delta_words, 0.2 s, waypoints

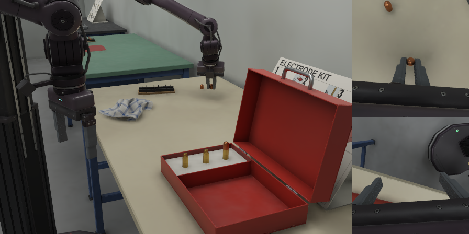R -220 340 741, 0 100 0, -70 0 71, 110. L 149 461 1596, 8 91 40, 98 0 -20, 15. Base. Camera 1333, 0 35 94, 100 1 0

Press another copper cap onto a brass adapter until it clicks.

R right 0 L left 8 up 17 near 49 tipnear 2 cw 8 tipleft 2 close 15 B500500500
